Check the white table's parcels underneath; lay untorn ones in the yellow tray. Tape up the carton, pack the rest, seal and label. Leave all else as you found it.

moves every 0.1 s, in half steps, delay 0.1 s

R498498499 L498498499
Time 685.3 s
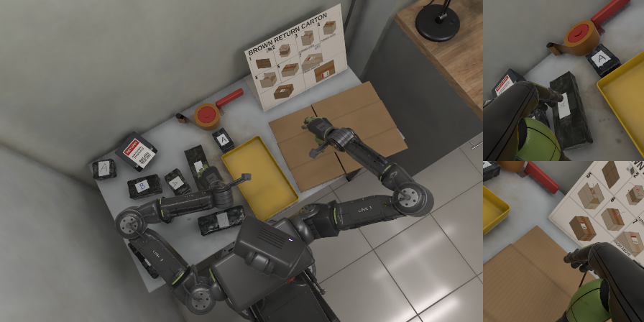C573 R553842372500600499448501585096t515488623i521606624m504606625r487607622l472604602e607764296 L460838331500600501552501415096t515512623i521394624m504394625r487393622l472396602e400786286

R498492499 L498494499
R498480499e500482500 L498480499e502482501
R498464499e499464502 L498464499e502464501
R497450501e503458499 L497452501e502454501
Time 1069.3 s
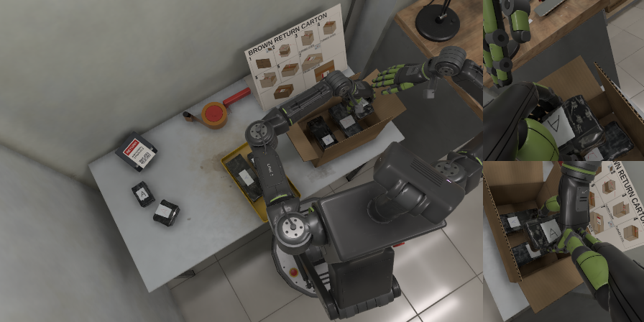C573 R622790389525596486416529546032t555604574i531647592m506654601r483645597l460623585e690768352 L592816392507599487410501456060t514491624i521416625m504416626r487417621l472411609e502772348

Ri496498502 L496588495
Ri496496505 L496588495e512542488
Ri497495506 L498586496e514538488
L498582496e517540487
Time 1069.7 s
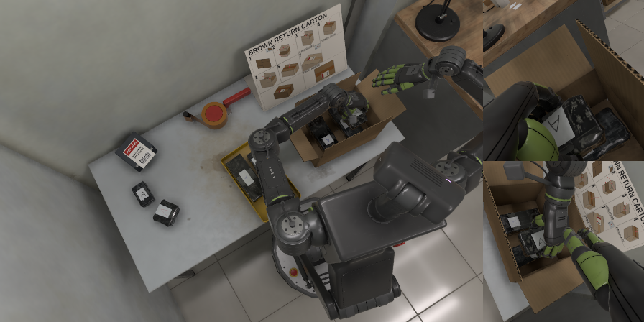C573 R623790389525596486416529546031t555604574i528646594m505653601r483645597l460623585e690768352 L591837392506599487410500456060t514491624i521416625m504416626r487417621l472411609e504783345

L498570496
L498554496
L498536496t502463492r501506500
L499522497
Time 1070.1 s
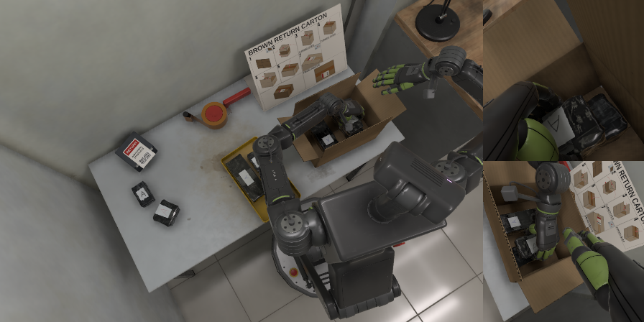C573 R623790389526596486416529546029t555604574i527643596m505653601r483645597l460623585e690768352 L591851392506599487410500456060t514491624i521416625m504416626r487417621l472411609e507791342

L498510499
hold
hold
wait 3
L498496496
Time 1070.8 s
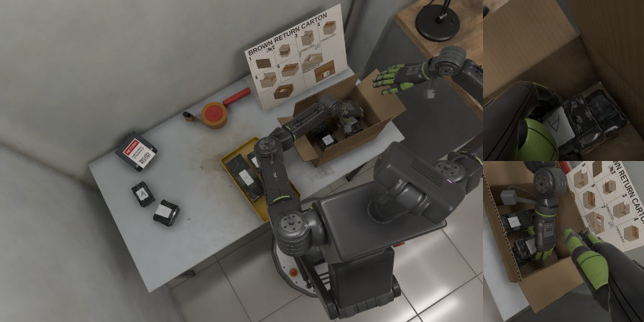C573 R623790389526596486416529546029t555604574i527643596m505653601r483645597l460623585e690768352 L591854392506599487410500456060t515491624i521416625m504416626r488417622l472411609e508793341

hold
L497496498
hold
L499496497500498500500
Lt501471495i500515499m500510498r500504500
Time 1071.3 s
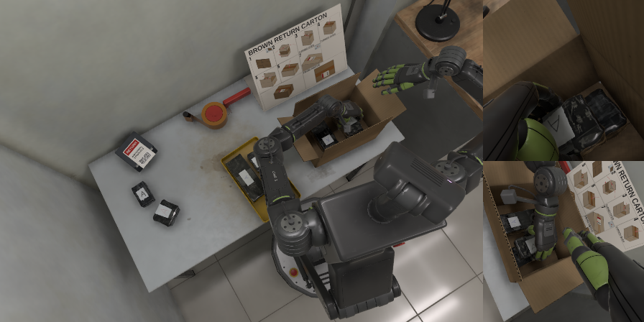C573 R623790389526596486416529546029t555604574i527643596m505653601r483645597l460623585e690768352 L590854392506599487410500456060t515491624i521416625m504416626r488417622l472411609e508793341

Lt500490500i500505500m500503500r500501500
Lt500501500i500499500m500499500r500499500l500499500
Lt500503500i500497500m500497500r500497500l500497499
Lt500504500i500495500m500495500r500495500l500495498
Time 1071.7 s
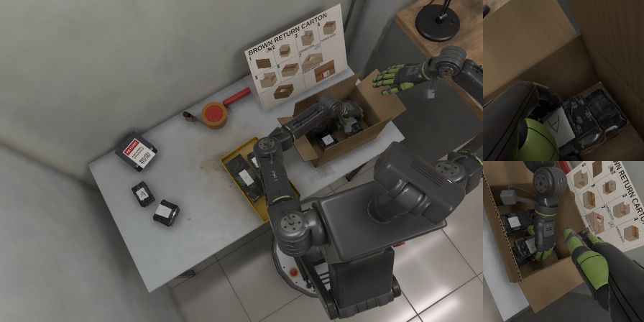C573 R623790389525596486416529546029t555604574i527643596m505653601r483645597l460623585e690768352 L591854392506599487410500455064t515494624i521415625m504415626r487416622l472411609e508793341

Lt500512499i500488500m500487499r500488500l500492497
Lt500509500i500491500m500491500r500491500
Lt500505500i500496500m500495500l500497499
L499496497t500499500
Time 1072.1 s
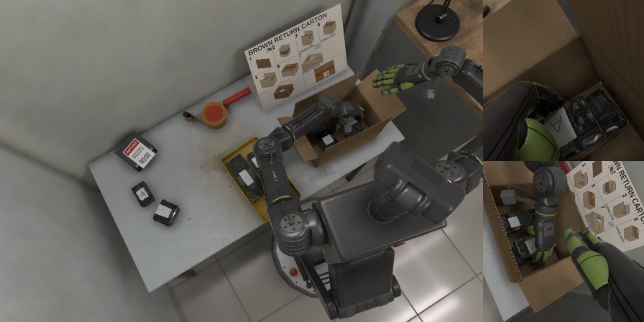C573 R623790389526596486416529546029t555604574i527643596m505653601r483645597l460623585e690768352 L591854392506599487410500455085t515504624i521404625m504404626r487405622l472403606e508793341

L499478497
L498454499
L497424498
L498400496l500499500e482448519
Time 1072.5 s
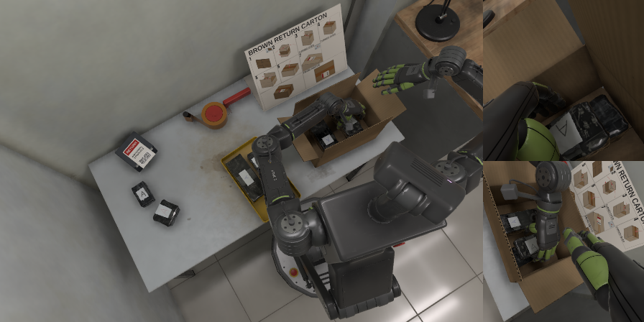C573 R623790389525596486416529546029t555604574i527643596m505653601r483645597l460623585e690768352 L591847392506599487410500455082t515502624i521405626m504405626r487405622l473404607e506790342

L498388499e485438521
L498386499e490442517
L499386497e494442515
L495388497e495444513
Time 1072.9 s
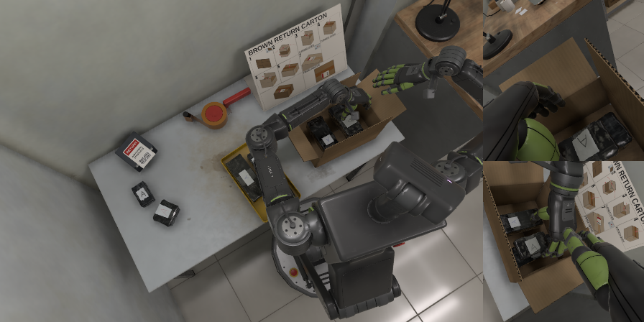C573 R623790389525596486416529546029t555604574i527643596m505653601r483645597l460623585e690768352 L590823392506599488411500455082t515502624i521405626m504405626r487405622l473405607e502778346

L481402493500494500500e480446507
L460422486500484500500
L425452477500468500500
L396480468500456500500
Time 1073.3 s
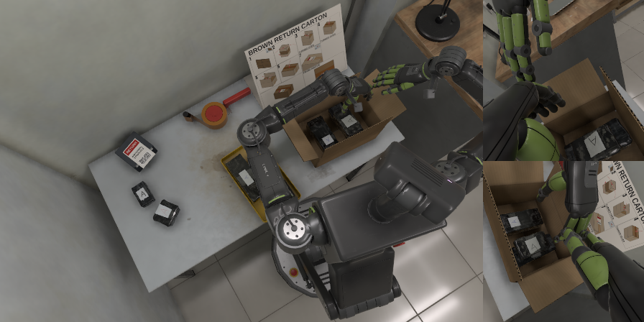C573 R623790389525596486416529546029t555604574i527643596m505653601r483645597l460623585e690768352 L585804390507599489415500448082t515502624i521405626m504405626r487405622l473405607e496767347

L381494462498450499500
L379498461497448501500
L379500461499448502500
L381500462499448502500
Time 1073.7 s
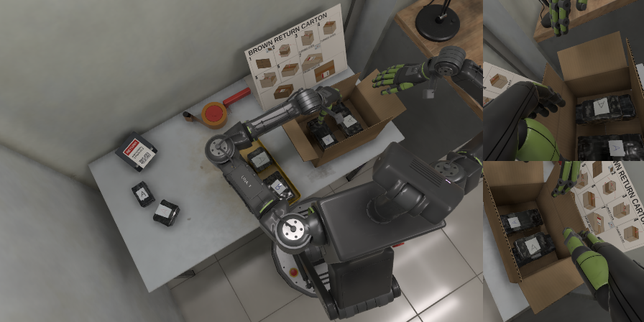C573 R622790389526596486416529546029t555604574i527643596m505653601r483645597l460623585e690768352 L559802382511599492441500419082t515502624i521405626m504405626r487405622l473405607e473765334

L379498461497448501500e423492415
L378498463497448501500e428492409
L378500463499448502500e438494405
L378504463499448502500e448494404
